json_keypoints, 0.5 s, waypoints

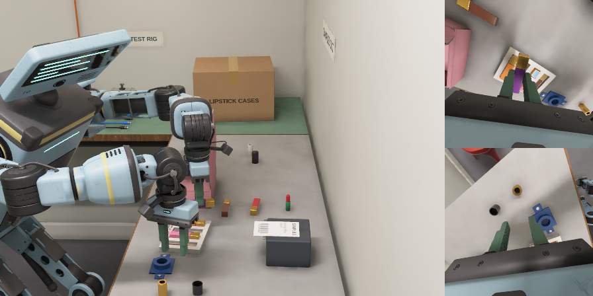R 641 -243 99, 0 0 -100, -100 4 0, 38. L 597 11 101, 0 1 -100, 50 -87 -1, 18. Base. Camera 1192 -1338 818, -34 87 -36, 93 35 -2
{"right": {"points": [641.1, -243.6, 218.6, 670.4, -244.7, 98.6, 612.3, -242.2, 98.5]}, "left": {"points": [597.7, 9.2, 220.9, 606.6, -6.0, 100.7, 587.6, 27.1, 101.2]}, "base": [0.0, 0.0, 0.000]}

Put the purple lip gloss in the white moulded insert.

{"right": {"points": [641.2, -243.3, 218.9, 670.6, -244.5, 98.9, 612.5, -241.9, 98.8]}, "left": {"points": [571.5, -17.0, 172.9, 573.5, -32.8, 52.8, 567.1, 0.8, 53.1]}, "base": [0.2, 0.3, 0.000]}
